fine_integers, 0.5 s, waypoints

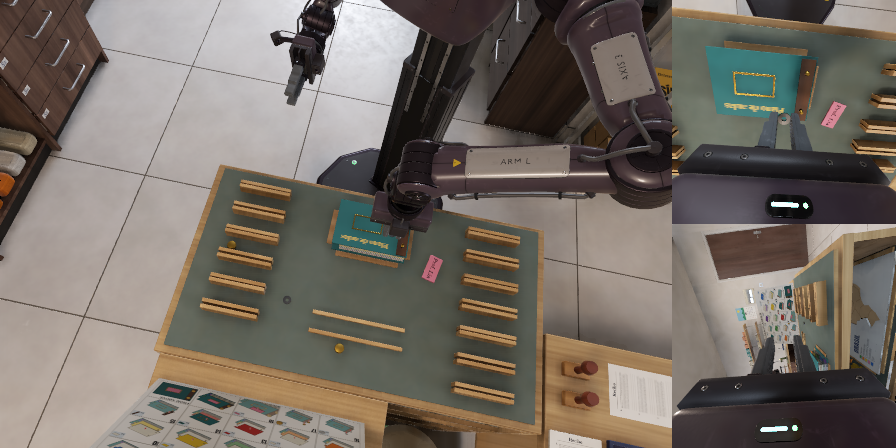R 289 -161 158, 90 41 -14, -15 0 -99, 26. L 375 209 110, 0 0 -100, -49 87 0, 17. Base. Camera 770 323 988, -34 -22 -91, -65 76 6
28871,-16106,15784,-14638,10074,-8006,2566,37530,20944,11046,-8023,30331,49,1657,0,0,0

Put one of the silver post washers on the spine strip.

28901,-16075,15784,-14638,10081,-8009,2566,36451,23898,11310,-8028,30342,109,0,2,-4,-2
